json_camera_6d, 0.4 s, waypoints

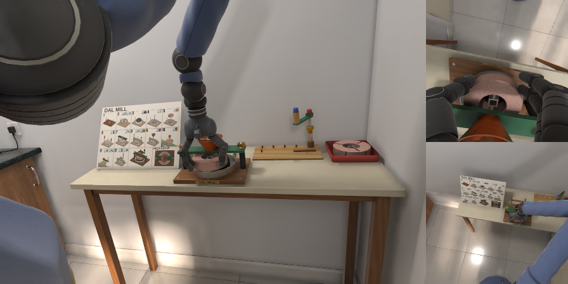R -25 75 889, 14 91 39, -99 9 15, 90, tips 0 -57 176, 15 54 178, -15 56 178. Base. Camera 428, -12 -94 -32
{"arm": {"position": [-0.025, 0.075, 0.889], "rotation": [-0.102, 0.409, -0.907, -0.985, 0.085, 0.149], "gripper": 0.090, "thumb": [0.000, -0.057, 0.176], "index": [0.015, 0.054, 0.178], "middle": [-0.015, 0.056, 0.178]}, "base": [0.000, 0.000, 0.000]}

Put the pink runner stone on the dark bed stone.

{"arm": {"position": [-0.019, 0.065, 0.916], "rotation": [-0.100, 0.413, -0.905, -0.985, 0.085, 0.148], "gripper": 0.074, "thumb": [0.000, -0.051, 0.178], "index": [0.015, 0.054, 0.179], "middle": [-0.015, 0.049, 0.177]}, "base": [0.000, 0.000, 0.001]}
